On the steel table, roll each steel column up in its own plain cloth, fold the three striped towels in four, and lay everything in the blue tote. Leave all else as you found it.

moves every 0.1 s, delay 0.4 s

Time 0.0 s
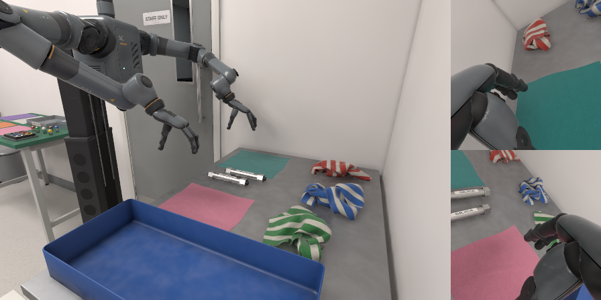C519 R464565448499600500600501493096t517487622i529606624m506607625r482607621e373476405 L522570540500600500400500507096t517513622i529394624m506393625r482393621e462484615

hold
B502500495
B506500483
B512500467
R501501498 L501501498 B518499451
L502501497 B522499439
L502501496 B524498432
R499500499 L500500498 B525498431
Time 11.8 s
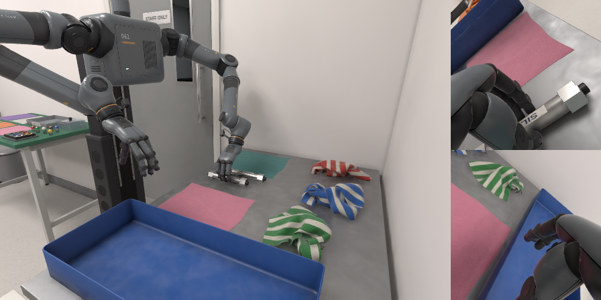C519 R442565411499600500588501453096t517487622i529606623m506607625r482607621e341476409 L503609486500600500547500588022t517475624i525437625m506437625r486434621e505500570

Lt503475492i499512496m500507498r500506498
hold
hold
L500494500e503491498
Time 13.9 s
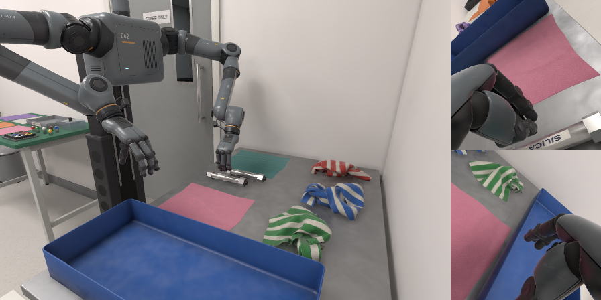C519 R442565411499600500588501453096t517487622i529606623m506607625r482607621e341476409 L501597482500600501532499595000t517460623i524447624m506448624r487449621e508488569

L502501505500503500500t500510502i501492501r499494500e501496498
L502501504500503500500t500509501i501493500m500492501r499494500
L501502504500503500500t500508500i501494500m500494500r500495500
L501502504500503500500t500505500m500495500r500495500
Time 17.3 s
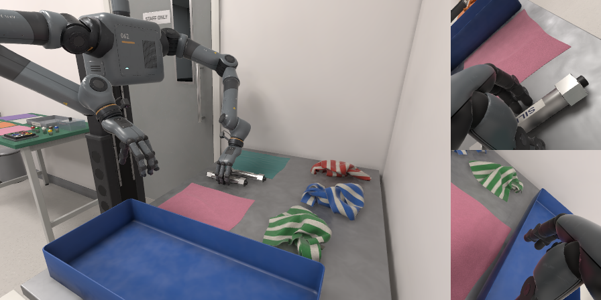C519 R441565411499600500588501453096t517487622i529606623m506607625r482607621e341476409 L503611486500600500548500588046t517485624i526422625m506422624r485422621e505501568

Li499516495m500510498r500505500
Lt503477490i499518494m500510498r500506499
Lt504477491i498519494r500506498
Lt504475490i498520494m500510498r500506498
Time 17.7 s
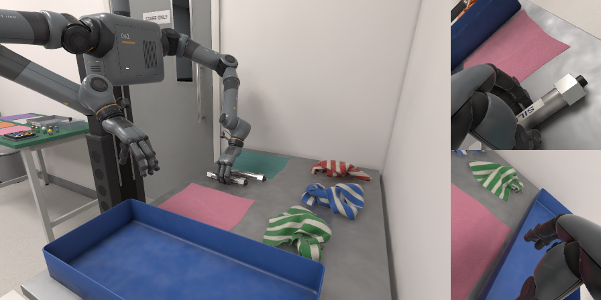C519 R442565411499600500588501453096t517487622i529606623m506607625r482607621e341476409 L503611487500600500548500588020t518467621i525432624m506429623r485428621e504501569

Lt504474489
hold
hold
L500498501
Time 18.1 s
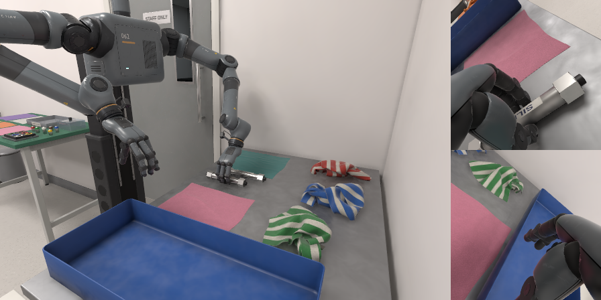C519 R442565411499600500588501453096t517487622i529606623m506607625r482607621e341476409 L503611487500600500548500588017t517466621i525433624m506432623r485431621e504501569

hold
Lr500503500
hold
hold
L500494499
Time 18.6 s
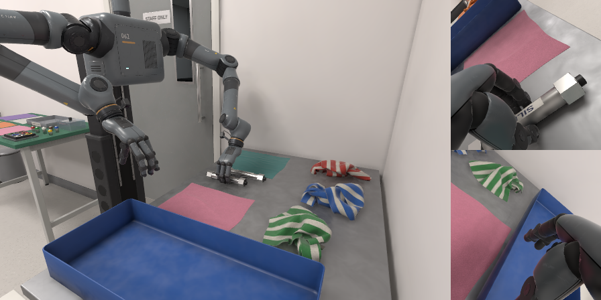C519 R442565411499600500588501453096t517487622i529606623m506607625r482607621e341476409 L503611487500600500548500588017t517467622i525434624m506433624r486432621e504501569

L499489499m500508497r500504499
L499487499
L500486500
L499487500
L500487499
L499488499
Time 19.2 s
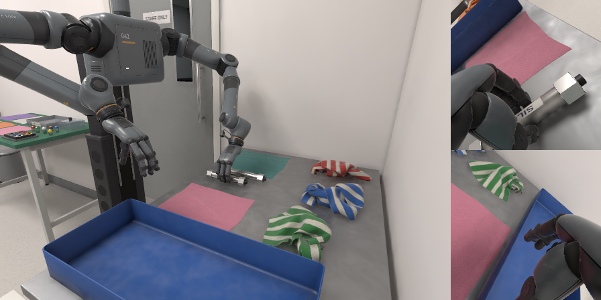C519 R442565411499600500588501453096t517487622i529606623m506607625r482607621e341476409 L503609487500600500548500588017t517467622i525434624m506433624r486432621e505499569

L499489499
L499493500
hold
hold
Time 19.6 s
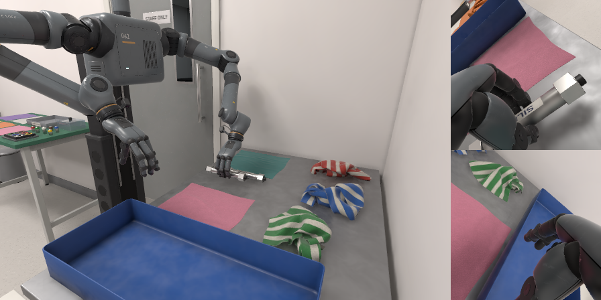C519 R442565411499600500588501453096t517487622i529606623m506607625r482607621e341476409 L503603486500600500547500588017t517467622i525434624m506433624r486432621e507495571

hold
hold
hold
hold
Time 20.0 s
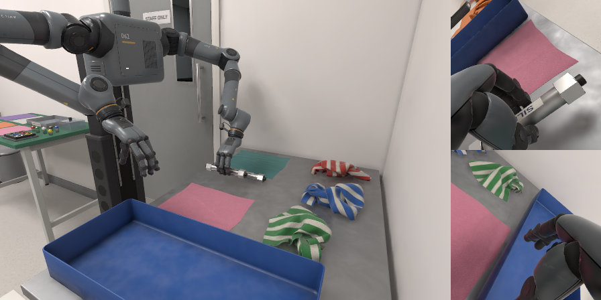C519 R442565411499600500588501453096t517487622i529606623m506607625r482607621e341476409 L503601486500600500548500588017t517467622i525434624m506433624r486432621e507494571

Lt505473488m500509497
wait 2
L496494492500494499500e504486489
L494489485500488499500e507475479
L494487483500487500500e505481484
L491491485500489501500e500501500
L490493486499490501500
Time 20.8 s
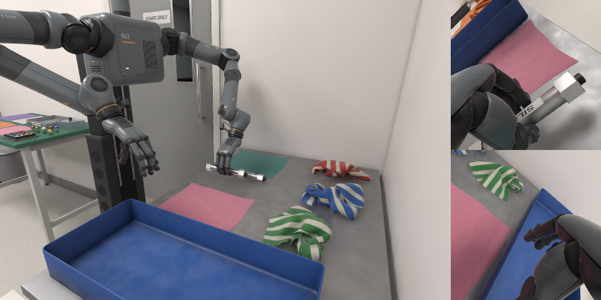C519 R442565411499600500588501453096t517487622i529606623m506607625r482607621e341476409 L503601486500600500548500588017t518467622i525434624m506433624r486433621e507494571

L492495486499488500500
L494497485499486500500
L494497483499485500500
L493497482500485499500
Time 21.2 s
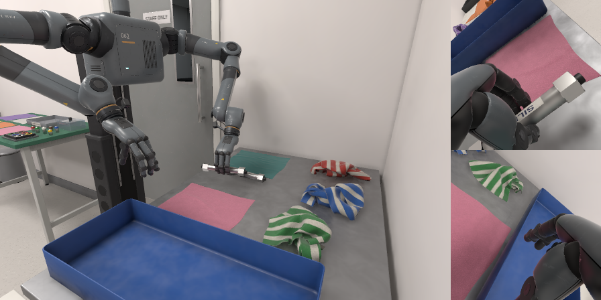C519 R442565410499600500588501453096t517487622i529606623m506607625r482607621e341476409 L500597479500600501532499595017t518467622i525434624m506433624r486433621e508488566

L493498482500486499500
L493498483499486500500
L493498484499485500500
L492498484500485500500
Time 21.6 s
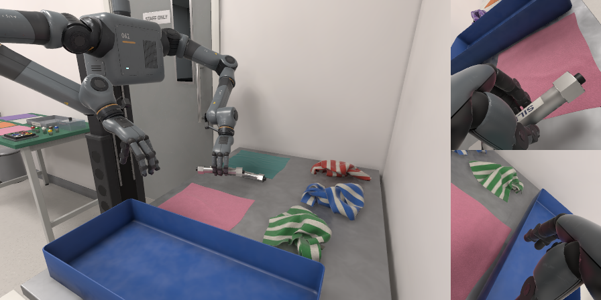C519 R442565411499600500588501453096t517487622i529606623m506607625r482607621e341476409 L497596473499600500513500599017t518467622i525434624m506433624r486433621e503503573

L492498483500486499500
L493498483500486499500
L492498484500486500500
L492498484499486500500
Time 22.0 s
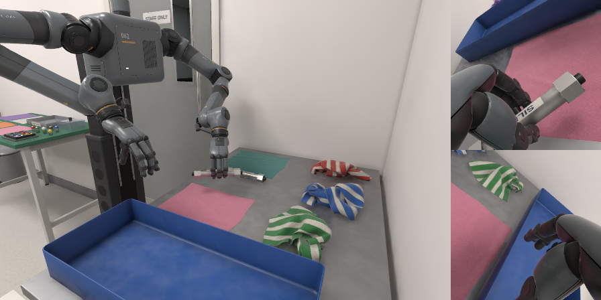C519 R442565411499600500588501453096t517487622i529606623m506607625r482607621e341476409 L494596464499600500488500599017t518467622i525434624m506433624r486433621e495518572

L492498484499486499500
L492499484500486499500
L492500485500487500500
L493501485500487500500
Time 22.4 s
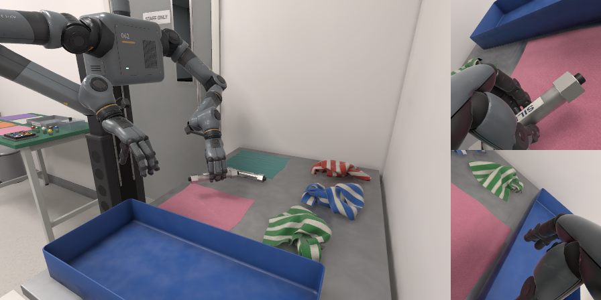C519 R442565411499600500588501453096t517487622i529606623m506607625r482607621e341476409 L491596457499600500467500595017t518467622i525434624m506433624r486433621e488526567

L493502485500487500500e486508480
L492503485500487500500e486507479
L493504485500487499500e484506479
L493505485500487499500e482506478
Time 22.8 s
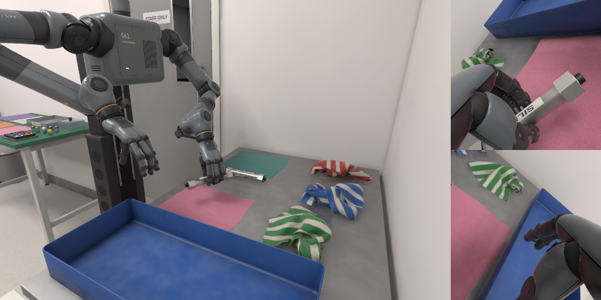C519 R442565411499600500588501453096t517487622i529606623m506607625r482607621e341476409 L488596450500600500449500586017t518467622i525434624m506434624r486433621e480532559

L493506486500487500500e482504478
L493507486499486500500e482503478
L493508486499486499500t503472488i499518494m500509496r500502500e482501476
L492509486500487500500e483499475
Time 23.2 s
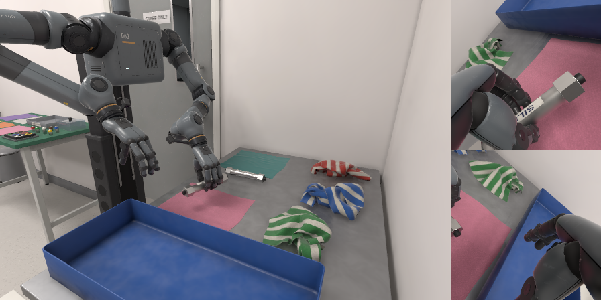C519 R442565411499600500588501453096t517487622i529606623m506607625r482607621e341476409 L485598444500600500434500575017t518467622i525434624m506434624r486433621e476534552

L493509486500487500500e487494473
L495507488500489500500e491492476
L498502494500494499500e496495488
hold
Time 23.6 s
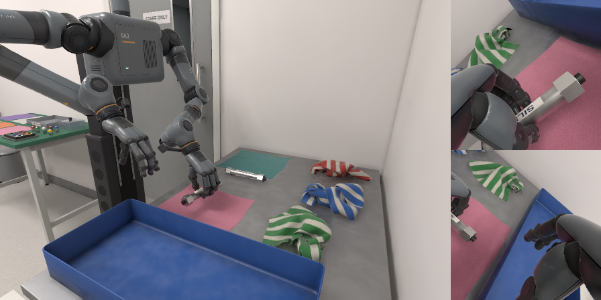C519 R442565411499600500588501453096t517487622i529606623m506607625r482607621e341476409 L483602438500600500420500560017t518467622i525434624m506434624r486433621e468536542

hold
hold
hold
L499502501
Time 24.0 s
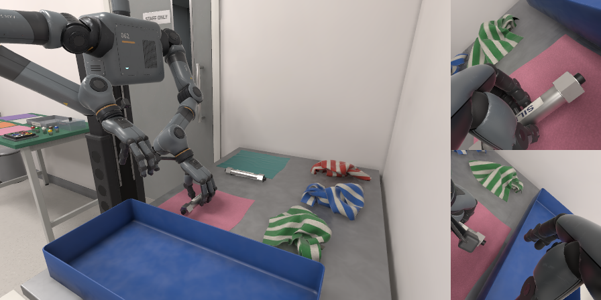C519 R442565411499600500588501453096t517487622i529606623m506607625r482607621e341476409 L481605433500600500412500547017t518467622i525434624m506434624r486433621e464533533

L500505501e503498499
L500507502e505496498
L501506502e505496498
L501506502e504497498
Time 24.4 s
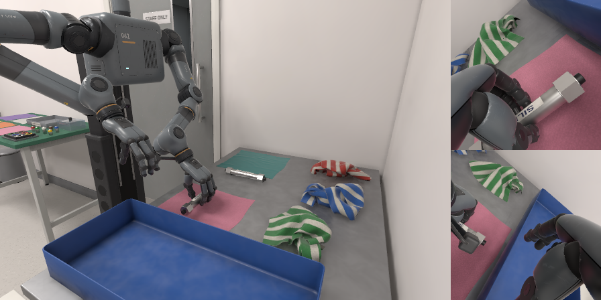C519 R442565411499600500588501453096t517487622i529606623m506607625r482607621e341476409 L481605433500600500412500547017t518467622i525434624m506434624r486433621e464533533

L501505501e503498498
L500503501e502498499
hold
hold
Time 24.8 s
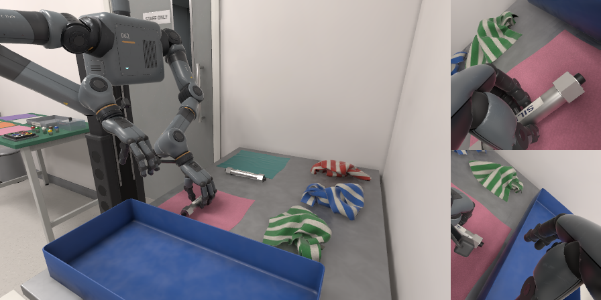C519 R442565411499600500588501453096t517487622i529606623m506607625r482607621e341476409 L481608434500600500412500547017t518467622i525434624m506434624r486433621e465532532

hold
L500499500t501486495i499509498m500505498r500502500
Lt501500500i500501500m500501500r500501500
Lt500501500i500499500m500499500r500499500
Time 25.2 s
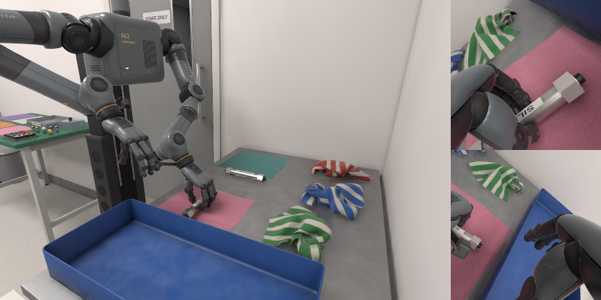C519 R442565411499600500588501453096t517487622i529606623m506607625r482607621e341476409 L481610434500600500412500547017t518467622i525434624m506434624r486433621e466531531

Lt500501500i500499500m500498500r500498500
Lt500501500i500498500m500497500r500497500
Lt500501500i500498500m500497500r500496500
Lt499511500i501491500m500492500r499492500
Lt499512500m500494500
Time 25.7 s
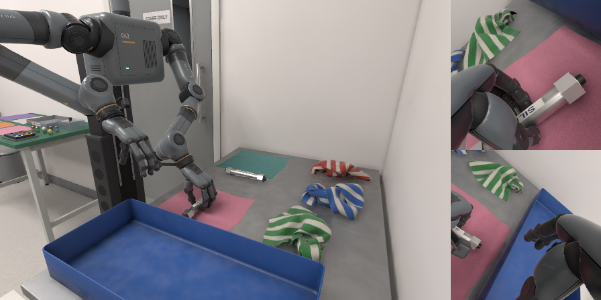C519 R442565411499600500588501453096t517487622i529606623m506607625r482607621e341476409 L481610434500600500412500547022t518470623i525432624m506432624r486432622e466531531

Lt499510501i500495500r500496499
hold
Li500501500
hold
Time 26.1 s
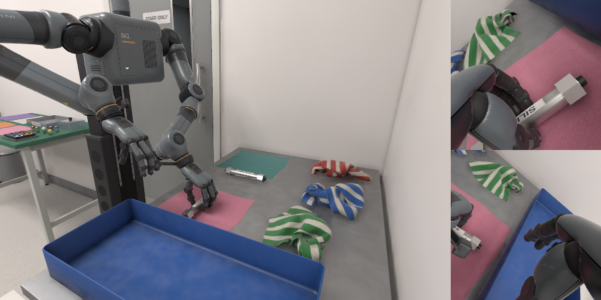C519 R442565411499600500588501453096t517487622i529606623m506607625r482607621e341476409 L481610434500600500412500547037t517478623i526424625m506425624r485425622e466531531

hold
R500501501500499500500t500502501i500498501m500497500r500497500 L500491500e509497502
R500502502500498500500t500507502i500496501m500498500r500495500 L500482500e517493503
R500502502500498500500t500502501i500498501r500498500 L500479501e516493503
R500503503500498499500t500504501i499495501m500495500r500495500 L500481501
R500504504500497499500t500503500 L500485500
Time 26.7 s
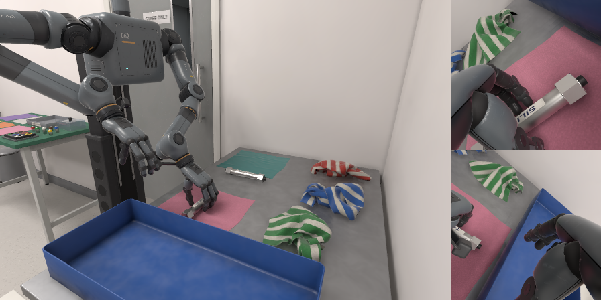C519 R442565411499600500588501453096t517487622i529606624m506607625r482607621e341476409 L481610434500600500412500547042t517483624i526424625m506424624r485424621e467531532

R500505504500497500500t500505500i499494500m500495500r500495500 L499489500t500499500m500499500r500501500
R501505504500497500500t500503500m500495500r500496500 L499493504500503500500t500495499i500502500m500501500
R503506505500496500500i500497499m500495500r500495500 L498496508500506500500t500498500
R504508507500496499500i500496500m500495500r500495500 L496498513500507500500t500495499i500503500r500501500
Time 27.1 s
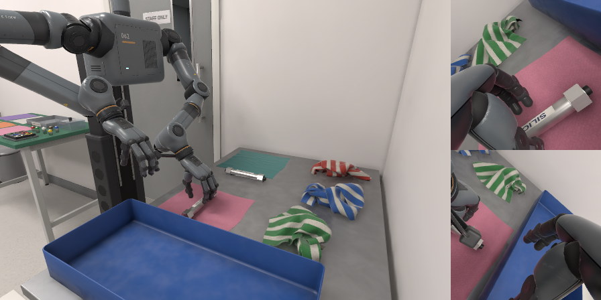C519 R442567412500600500590500456094t517491623i529601625m506603625r483601621e340477409 L481601434500600500412500547042t517483624i526424625m506424624r485424621e472529533

R504509509500496499500t500501501i499495500m500495500r500495500 L494498518500507500500t500500501m500501500r500502500
R504510511500496500500t500495499i500495500m500495500r500496500 L492498523500507500500t500497500
R505511511499496500500t500506501i500493500r501494500 L492499526500507500500t500493499i500504499m500502500r500502500
R506512512500496499500t500522502i499487500m500493500 L492500527500507500500t500499500i500501500m500500501e512500527
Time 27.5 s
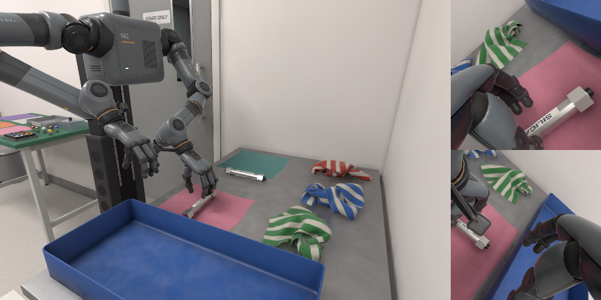C519 R442569414500600500592500461084t517495623i528595625m506596625r483595621e341481409 L480599436500600500415501552038t517480623i526425625m506425624r485425621e475529538

R506513512500496499500t500504500i500496500m500496500 L491500527500507500500t500496499i500503500m500501500r500501500e512498526
R506514512500496500500t500503498i500499500m500495500r500497500 L491499525500507500500t500504501i500499501m500502501
R505515511500496500500t500499498i500499500m500495500r500495500 L491499523500507500500t500502501i500500501m500503500r500501500
R505516510500496499500t500505499i500498500m500495500 L492499518500507500500t500499500i500501500m500501500r500501500
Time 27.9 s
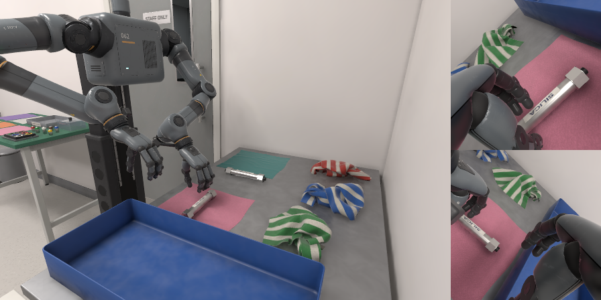C519 R444573418500600499594499466080t517494624i527590625m506591625r484590621e341487410 L477598445501600499420501560034t517477623i526428624m506426624r485427621e479530547

R504516509500496499500t500502500i500496500m500498500r501494500 L493501514500506500500t500501500i500501500m500501500
R504518508500496500500t500516499i499488499m500494499 L494502510
R503519507500497500500t500503500i500495500m500495500r500496500 L495503507500501500500
R503522507500498500500t500503499m500495500r500496500 L495506506
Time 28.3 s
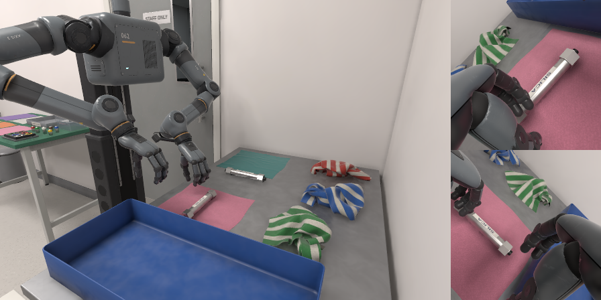C519 R446580423501600499596499472061t517506624i527583625m506584625r484584621e342498412 L473597457501600499428502569033t517477624i526428625m506428625r485428621e483530559

R503524506500498500500t500503500i500499501m500496501r500495500 L495509505
R503526506500497500500t500504500i500498500m500496500r500495500 L495511505
R503527506t500504500i500495500m500495500r500495500 L496512504e498502500
R503528506500498499500t500504500m500495500r500496500 L498513503
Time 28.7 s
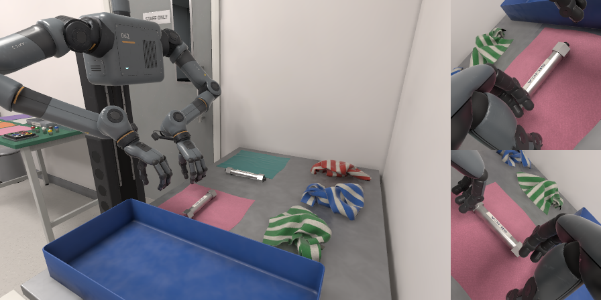C519 R448589427501600500597499477045t517515624i526575624m506579624r485579621e344506415 L470598461501600498431502572032t517478623i526429625m506429625r485428621e483530563

R503527505500498499500t500504500 L498513502
R501517503t500504500 L498509501
R500506501t500507499i500495499m500498499
Rt501513498i499492499m500496499 L500500500
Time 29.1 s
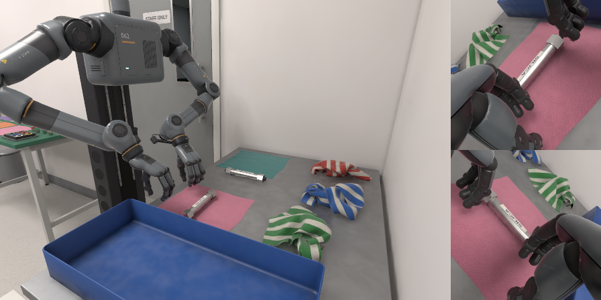C519 R449600429501600500598499480039t517517624i526573625m506574625r485573621e346515419 L468603463501600498431502572032t517478623i526429625m506429625r485428621e482531563

Rt500501500i500501500m500501500
hold
R500502500t499494501 L501502500
R500504500m500501500 L501505500
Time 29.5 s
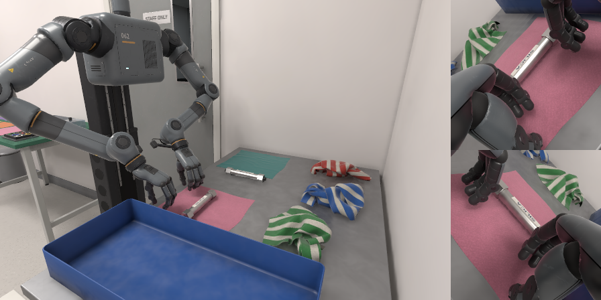C519 R450606431502600500598498482029t517524623i526569624m506570624r485571621e347518421 L468606463501600498431502572032t517478623i526429625m506429625r485428621e481532563

R500506500 L500506500
R500506500t500499500 L500506500
R500506500 L501506499
R500505500 L501506500
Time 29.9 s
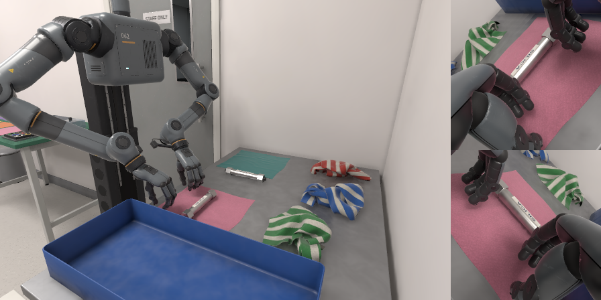C519 R450607430502600500598498482030t517524623i526571625m506571624r485571621e347518421 L468607463501600498431502572032t517478623i526429625m506429625r485428621e481532563

R500503500 L500504500
hold
hold
hold
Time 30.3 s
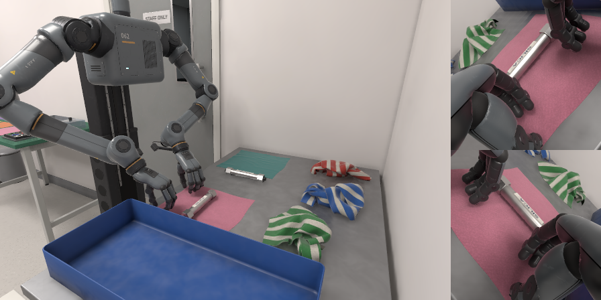C519 R450609430502600500598498482032t517523623i526571625m506571624r485571621e347520422 L468609463501600498431502572032t517478623i526429625m506429625r485428621e480533562

L500501500
R500501500 L500503500
hold
hold
hold
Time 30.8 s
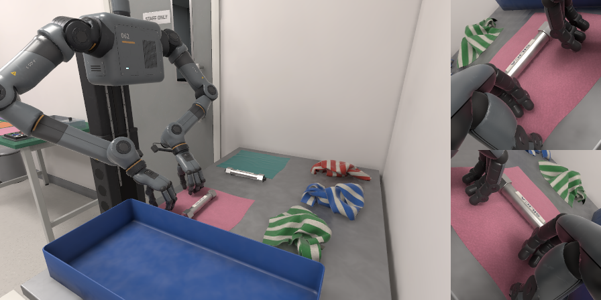C519 R450610430502600500598498482032t517523623i526571625m506571624r485571621e348520423 L468611463501600498431502572032t517478623i526429625m506429625r485428621e479533562

R500501500
R500503500
hold
Lt501500501
hold
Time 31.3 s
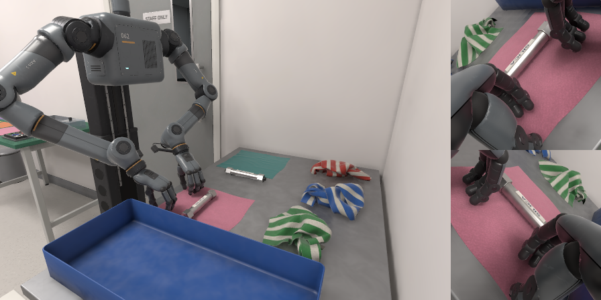C519 R449611430502600500598498482032t517523623i526571625m506571624r485571621e348521423 L468611463501600498431502572032t516478623i526429625m506429625r485428621e479533562

hold
R500501500 Lt501500500
R500503500
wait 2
R501502499t500502500i500498500m500498500r500497500 L501503500t501497500i500502500m500503500r500502500
R502502499t500503500m500499500r500494500 L502503499t501492498i500505499m500503499r501507500
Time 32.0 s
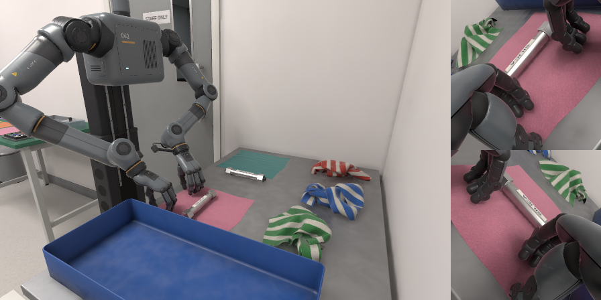C519 R450611431502600500598498482032t517522623i526571625m506571624r485571621e348521423 L468611463501600498431502572032t517477624i526429625m506429625r485428621e479533562

R502502499t501512498i500494499m500497499 Lt502482496i499510498m500505498
R502502499t502516497i499492498m500496499 L502502498t502474492i499514496m500507497r501506500
R502502499t502521494i499489497m500494498r500498500 L502501498t502479493i499512496m500507498
R502501500t502519493i499489497m500493498r500497500 L502500498t501487495i499509497m500506499r500503500
R502500500t501514495i499491498m500494499r500497500 L501500498t501494498m500504500r500504500
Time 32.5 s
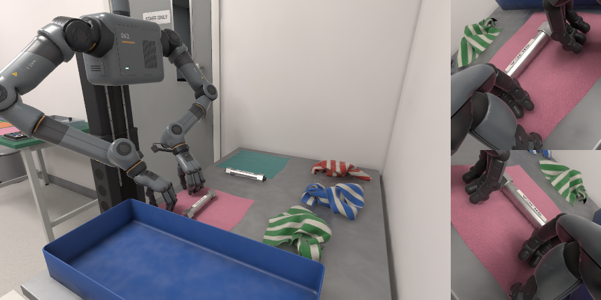C519 R450611430502600500598498482030t516524623i526569625m506570624r486568621e348521423 L468611463501600499431502572025t517474623i525433624m506431624r486432621e479533562

R502500500m500495500r500496500 L501500498t501495499i500506499m500503500
R502500499t501507498i499493498m500496500r500497500 Lt501493498i499507498m500503500r500504500
R502500499t501508497i499491497m500496499r500496500 L502500499t501492498i499508498m500503500r500503500
R502500500t501509497i499490497m500496499r500496500 L502500499t501492497i499509498m500504500r500503500
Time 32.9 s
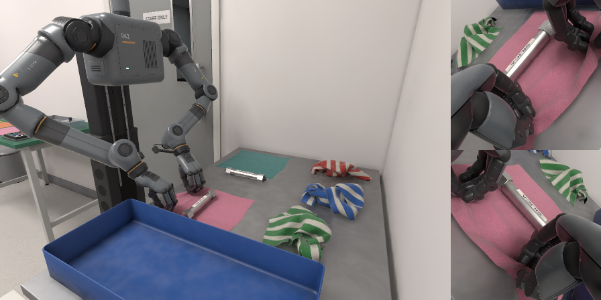C519 R451612430502600500598498482001t518544618i525559622m506564622r486565621e349522423 L469611462501600499431502572000t518453617i524443621m506438622r486437621e479533562

R502500500t501510496m500496499 L501500498t502491496i499510497r500503500
Ri499489497r500497500 L500500499t502490496i499511496m500504499r500503500
R500500500t501511496m500496500 Li499511496r500503500
Ri499488496r500498500 Lm500503499
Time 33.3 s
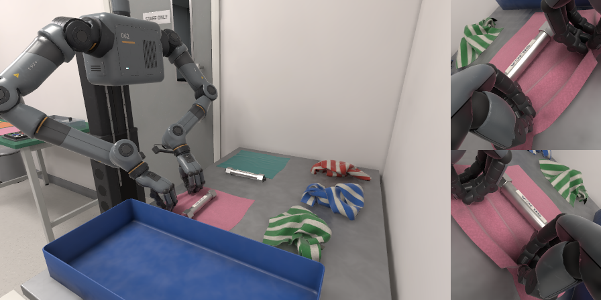C519 R452612430502600500598498482000t518546618i525559623m506559622r486560621e350522423 L470611461501600498431502572000t518452618i524443622m506442622r486441621e479533561

Rt502512495i499488496m500496499r500498500 Lt502489495i499512496m500503499r500502500
Rt502513494i499487495m500495498r500498500 Lr500502500
Rr500498500
Lt503488495i499512495m500503499
